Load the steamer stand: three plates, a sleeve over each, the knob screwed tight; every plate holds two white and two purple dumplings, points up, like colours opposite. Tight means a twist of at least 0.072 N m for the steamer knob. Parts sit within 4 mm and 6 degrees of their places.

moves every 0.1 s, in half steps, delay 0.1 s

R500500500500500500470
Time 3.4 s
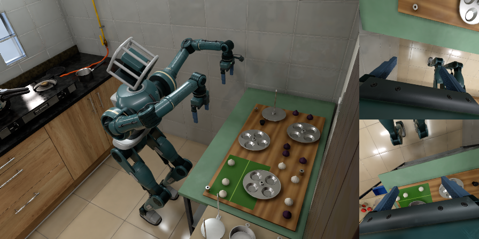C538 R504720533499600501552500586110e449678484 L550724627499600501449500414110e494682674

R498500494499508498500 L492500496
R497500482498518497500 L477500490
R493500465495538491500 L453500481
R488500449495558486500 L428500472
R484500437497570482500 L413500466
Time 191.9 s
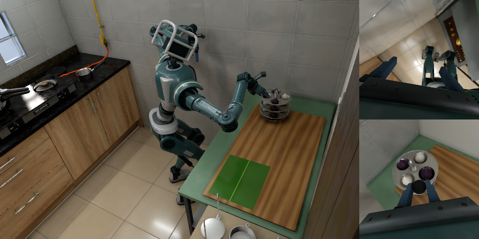C538 R605732593566572523532501405033e544714516 L500724714499600500529501404110e434679747

R537476532502512499500
R526494518502506499500
R515502506
hold
hold
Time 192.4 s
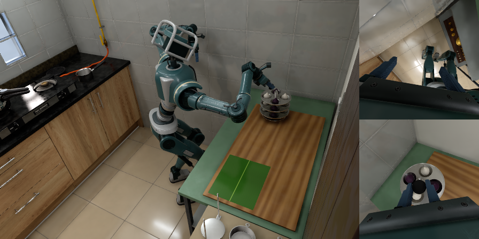C538 R613728600568571517524501403033e550713524 L500724714499600500529501404110e434679747

hold
R512500503
R525500506
R539502511
R544504511
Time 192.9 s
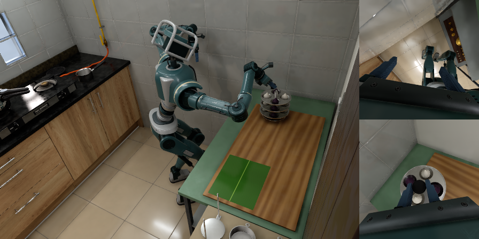C538 R617728601568571517524501403033e551713525 L500724714499600500529501404110e434679747

R532508508
R514514502
R503520500
R500524500
R500520500
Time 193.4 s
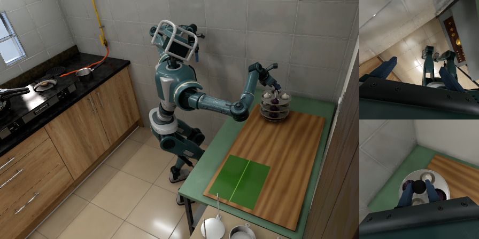C538 R622732602568571517524501403033e554715528 L500724714499600500529501404110e434679747

R500516500
hold
hold
hold
R502502499500500500512
hold
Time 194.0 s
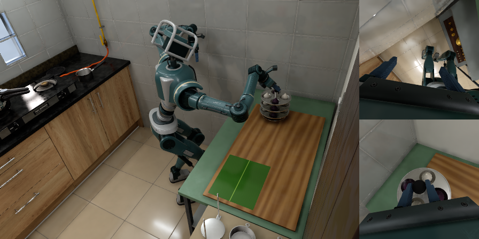C538 R622734602568571517524501403033e553716527 L500724714499600500529500404110e434679747

hold
R501500502
R498500501500500503500
R500500500497500510500
R500500500495500516500
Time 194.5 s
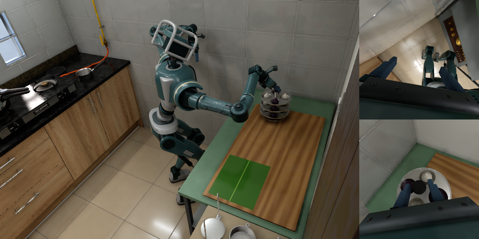C538 R622735602567573517524501403045e554716528 L500724714499600500529500404110e434679747

R497502500494500525500
R497502500492500532500
R497500500491500535500
R497502500491500535500
R497500500491500535500
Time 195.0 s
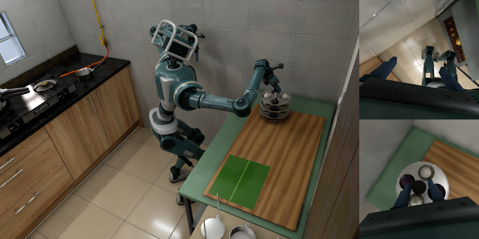C538 R622735602544589512524501403045e559712538 L500724714499600500529501404110e434679747

R494502499491500535500
R494502499491500535500
R497502500491500535500
R497500500491500535500e513472553
R497500500492500529500
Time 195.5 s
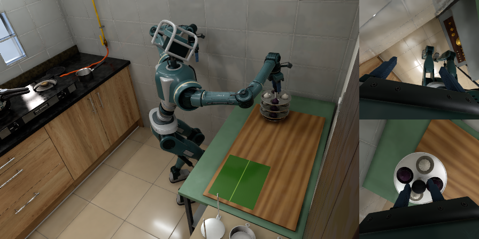C538 R621735602512599504524501403045e564706551 L500724714499600500529501404110e434679747

R497498500495500519500e503480530
R497500500497500510500
hold
hold
hold
